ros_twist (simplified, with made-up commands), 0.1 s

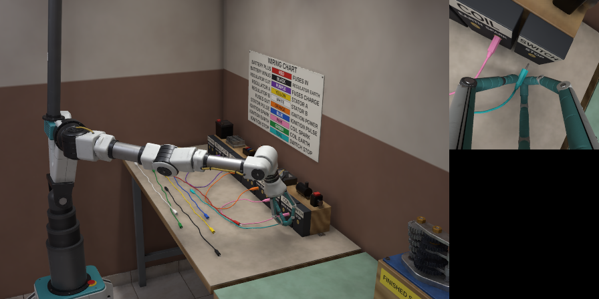R 706 -719 62, 33 -4 -94, -13 -99 0, 5, tips 0 -19 198, 5 1 200, -2 2 198. Base. Camera -322 -2151 997, 44 83 -34, 88 -47 0

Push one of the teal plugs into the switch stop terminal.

twist: {linear: {x: 0.000, y: 0.000, z: 0.000}, angular: {x: 0.00, y: 0.00, z: 0.00}}
gripper: {position: 0.021}
thumb: {thumb_x: 0.000, thumb_y: 0.000, thumb_z: 0.000}
index: {index_x: -0.021, index_y: -0.019, index_z: -0.019}
middle: {middle_x: 0.020, middle_y: -0.019, middle_z: -0.010}
cmd_vel: {linear: {x: 0.000, y: 0.000}, angular: {z: 0.00}}
